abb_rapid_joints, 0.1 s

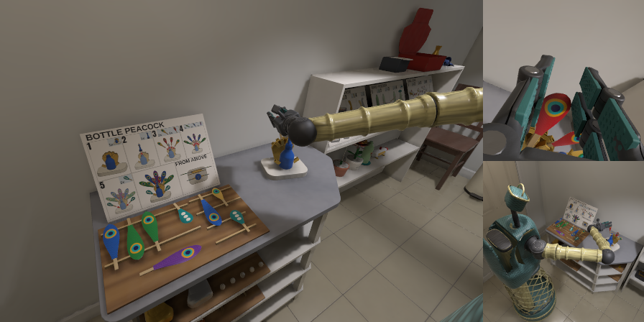R joints 96 59 67 114 -1 69 76, 879 -359 1059, 95 -27 -15, -17 -86 48, 31. Torso joints 674. Base. Camera 204 158 1376, 74 -40 -54, -45 -89 4
MoveAbsJ [96.3,58.8,67.1,113.9,-1.0,69.3,76.0], vmax, fine, tool0;
g_MoveTo 31.2;
Set_torso [674.3];
Set_base [0.0,0.0,0.0];

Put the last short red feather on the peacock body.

MoveAbsJ [94.9,59.9,67.8,111.2,-4.4,66.5,81.0], vmax, fine, tool0;
g_MoveTo 22.0;
